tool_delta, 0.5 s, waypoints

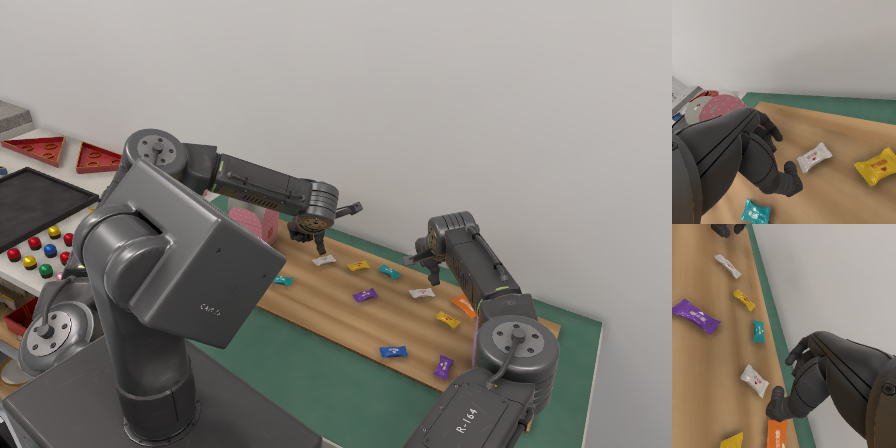R 217 667 824, 17 98 6, -20 -2 98, 20, tips 13 17 90, 14 62 91, 5 37 63, -8 33 56, -18 33 50. L -14 674 914, 15 98 8, 46 0 -89, 19, tips 14 -17 90, 14 -62 92, 5 -36 63, -8 -34 56, -18 -33 50. Base. Camera 734, 3 56 83, 100 -5 0

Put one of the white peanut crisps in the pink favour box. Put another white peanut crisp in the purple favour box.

R509496560500501500501t500500499i499500500m500500500r500500499l501500500 L512504557500500500499t500500500i500500500m500500500r500499500l500500500 B500500500
